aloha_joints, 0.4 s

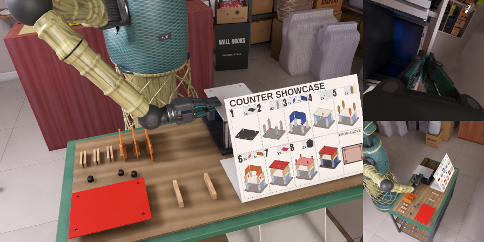R joints 115 31 25 116 -100 55 -84, 652 7 928, 16 99 1, 0 -1 100, 6. Torso joints 611. Camera 1474 -425 1491, -78 29 -56, 39 92 -8
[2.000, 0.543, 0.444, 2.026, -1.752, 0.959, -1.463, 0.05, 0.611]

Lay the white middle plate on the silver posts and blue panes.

[1.978, 0.538, 0.445, 2.014, -1.754, 0.970, -1.473, 0.00, 0.611]
